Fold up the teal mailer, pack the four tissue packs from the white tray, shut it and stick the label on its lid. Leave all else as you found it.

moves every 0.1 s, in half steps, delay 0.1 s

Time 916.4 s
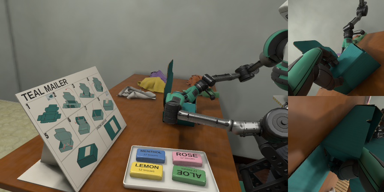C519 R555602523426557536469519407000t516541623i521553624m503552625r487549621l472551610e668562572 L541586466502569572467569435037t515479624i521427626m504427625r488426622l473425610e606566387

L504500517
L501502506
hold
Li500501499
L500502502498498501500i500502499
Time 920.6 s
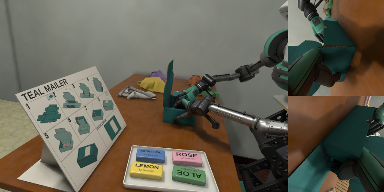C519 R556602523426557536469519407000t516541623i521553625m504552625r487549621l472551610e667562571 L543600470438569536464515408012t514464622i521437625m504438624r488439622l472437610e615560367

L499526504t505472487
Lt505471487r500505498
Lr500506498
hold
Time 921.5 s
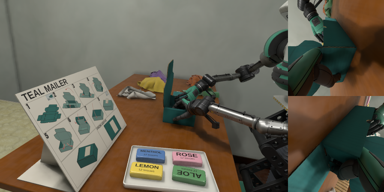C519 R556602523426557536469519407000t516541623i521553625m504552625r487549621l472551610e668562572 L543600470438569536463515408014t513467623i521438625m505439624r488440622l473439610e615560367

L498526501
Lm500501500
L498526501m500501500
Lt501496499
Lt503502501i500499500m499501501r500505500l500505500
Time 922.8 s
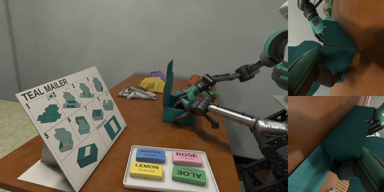C519 R556602523426557536469519407000t515541623i521553625m504552625r487549621l472551610e668562572 L543601470438570536464515408007t515467623i521445623m505444623r487444621l473441610e614560368

L500524502
hold
Li499508497
hold
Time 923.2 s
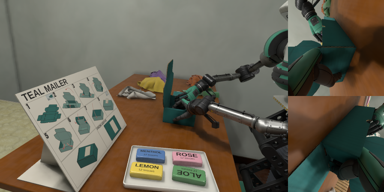C519 R556602523426557536469519407000t515541623i521553625m504552625r487549621l472551610e668562572 L543601470437570534464513408005t515466623i522446622m504446623r487445620l472443609e614560367

hold
Lt502478492i499505498m500503499
L501526502t500495499i500501500m500501500r500501500
Lt500501500i500499500m500499500r500499500l500499500
Lt500501500i501498500m500498500r500498500l500498500
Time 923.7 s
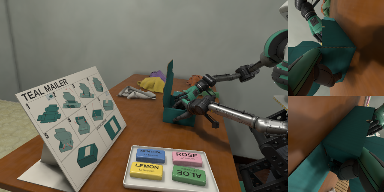C519 R556602523426557536469519407000t515541623i521553625m504552625r487549621l472551610e668562572 L543601471437570535463513408007t515468624i521446623m504446623r487445620l472444609e614560367

L500526502r500498500l500498500
hold
Lt501500499i500498500m500498500r500497500l500497500
L498526501
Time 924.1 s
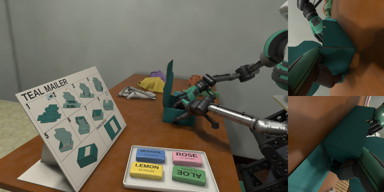C519 R556602523426557536469519407000t515541623i521553625m504552625r487549621l472551610e668562572 L544601471438570536463515408012t515471624i522443623m504443624r487443620l473441609e614560368

hold
Lt502499499i500500499
Lt502498499
Lt501499500i499496501m500496501r500496501l500498500
Lt500499501i499494503m500497502r500498501
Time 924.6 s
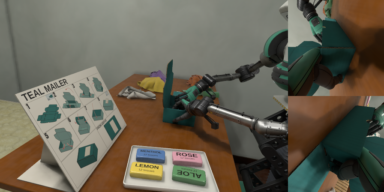C519 R556602523426557536469519407000t515541623i521553625m504552625r487549621l472551610e668562572 L543601471438570537463515409015t515472623i522441623m504442624r487440620l473439609e614561368

L498522500t500493500i499497502m500500501r500502501l500501500
L499512498t501487497i500503499m500503499
L497504495t502480494i500509497m500505498
L497502497t503470487i500513495m500507496
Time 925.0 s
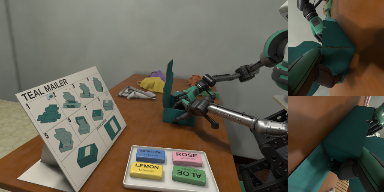C519 R556602523426557536469519407000t515541623i521553625m504552625r487549621l472551610e668562572 L543601471438570536463515408015t515470624i521438624m504440625r487441622l473439609e614560368

L498500500t504466484i499514495m500508496
L500500500t503466483i499513495m501509496
Lt503466484m501509497r500502500l500503500
Li500512496r500503500
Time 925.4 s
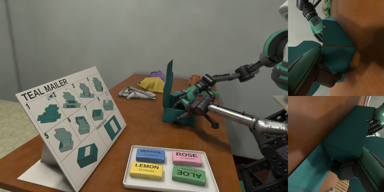C519 R556602523426557536469519407000t515541623i521553625m504552625r487549621l472551610e668562572 L543601470438570535464514408007t517466623i520444623m505444623r487442621l473440609e615560367

Lt503465483m500509497r500504500l500504500
hold
Lt502465483i499511496m500509497r501505498l500501500
L501504502t502465482r501506497l501502500
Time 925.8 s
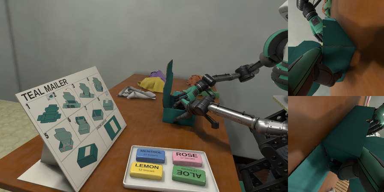C519 R556602523426557536469519407000t515541623i521553625m504552625r487549621l472551610e668562572 L543600470437569536463514408004t517465623i522446623m505446624r487444622l472442609e615560367

L501510504
L501516504r501504498l501502499
L501522502t502464482l500502499
L501524502t501476490i499507497m500505497r500503499
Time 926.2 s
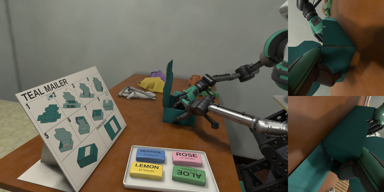C519 R556602523426557536469519407000t515541623i521553625m504552625r487549621l472551610e668562572 L543601470437569536463514408004t517465623i521447623m504446624r488445621l473443609e615560367

L501524502t500494498i500502499m500501499r500501500l500501500
Lt501501500i500499500m500499500r500499500l501499500
L501524502t501501500i500498500m500498500r500498500l500498500
Lt501500499i500497500m500498500r500497500l500497500
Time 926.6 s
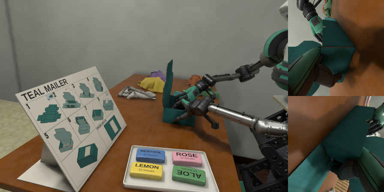C519 R556602523426557536469519407000t515541623i521553625m504552625r487549621l472551610e668562571 L543601470438570536463515408008t516469624i521446623m504446624r488445621l473443609e615560368

Lt501500499i500497500m500497500r500497500l500497500
L500522500t501502500i500495501m500494501r500494500l500494500
L500524502t500501500i500495501m500493501r500493500l500493500
L501524502t499502501i500494502m500493501r500493500l500493500
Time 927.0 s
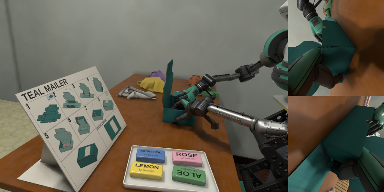C519 R556602523426557536469519407000t515541623i521553625m504552625r487549621l472551610e668562572 L543601471438570537463515408015t516471624i521441624m504441625r488439621l473437609e615561368

L501524502i500495501
Li500496501m500497500
L500524502
hold
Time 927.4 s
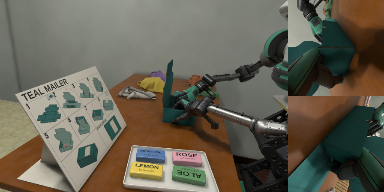C519 R556602523426557536469519407000t515541623i521553625m504552625r487549621l472551610e668562572 L543601471439570537463516409023t515473625i521435625m504435625r488434621l473432609e614561368

Lt500499500
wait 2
L500526500t499498499
L500528500
Rt503534481i498476487 L500528500498500508500
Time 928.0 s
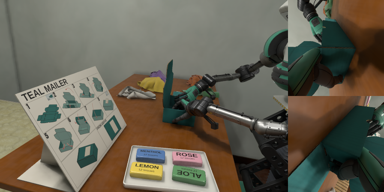C519 R556602523426557536469519407000t515541623i521553625m504552625r487549621l472551610e668562572 L543601471439570537462516409023t515473625i521435625m504434625r488434621l473432609e614561368

L500528500496496509500t500498500
L500528500496496509500
L500528500496496509500
hold
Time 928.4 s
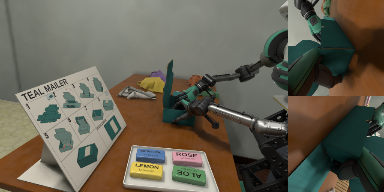C519 R556602523426557536469519407000t516541623i521553625m504552625r487549621l472551610e668562572 L543602471437570534465513407022t514472624i521435625m504434625r488434621l473432609e614561368

Lt501500500
Lt501501500
hold
L500520500498500508500t500499500r500501500l500501500
L499506496493498513500t500494499i499503500m500501500
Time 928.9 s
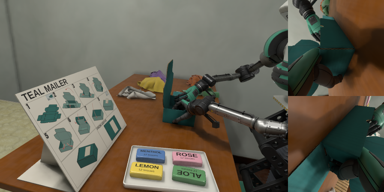C519 R556602523426557536469519407000t516541623i521553625m504552624r487549621l472551610e668562572 L543602471437571532466512407023t515472624i521435625m504434625r488434621l473432609e614561368

L500494492486498515500t500497500i500503500m500503500r500503500l500503500
L501492494479496518500t500494499i500503499m500502500
Rt501524489i498484492m500496498 L502494499476494515500t500502500i500501500m499500500r500503500l499504500
Rt500506498i499496499m500499500r500499500 L500496500485496511500t500497500i500504500m500505500r500505500l500504500
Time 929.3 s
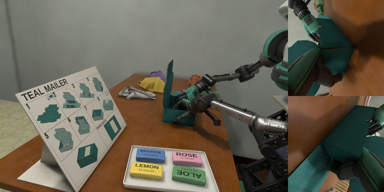C519 R556602523426557536469519407000t516541623i521553625m504552624r487549621l472551610e668562572 L543601469432570523467500405016t515468624i521438625m504436625r488436621l473434609e614560368

Rt500499500i501501500m500501500r500501500l500501500 Lt500498501l500505500
Rt500499500i503502500m500502500r500502500l500502500 Li500505500r500505500l500505500
Rt500499500i501502500m500502500r500503500l500503500 Lt500497500i500499500m500505500r500505500l500505500
Rt500499500i500502500m500503500r500503500l500503500 Lt500495500i500499500m500505500r500505500l500505500
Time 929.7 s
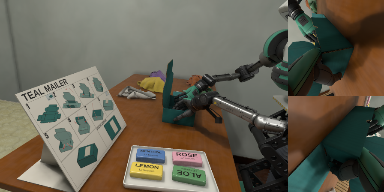C519 R556602523426557536469519407001t516538624i521555625m504553625r487550621l472551610e668562572 L543600469429568517469492405010t515466624i521440626m504441625r488442621l473440609e614560368

Rt500494500i500507500m500508500r500508500l500508500 Lm499500500r500505500l500505500
Rt500490500i500509500m500510500r500513500l500511500 Lt500498499i500502499m500502499r500501500
Rt500489500i500507501 Lt501484494i499510497m500506497r500503499l500501500
Rt500492500l501507500 Lt503471486i499516494m501510495r501506497
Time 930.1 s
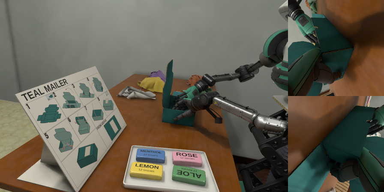C519 R556602523426557536469519407014t515533624i521562625m504561625r487558621l472559610e667562572 L543600469429568518469492405007t515463625i521440625m504442626r487444623l472445609e614560368

R498496501497498497500t500493500i500502500m500503500r500504500l500506500 Lt505464480i499519491m501512494r501507497
R499470504485494484500 Li499518492
R502444509474490471500i500503500m500503501r500503500l500504500 Lt504466481i499518492
R505428512467488465500t500501500 Li499519492
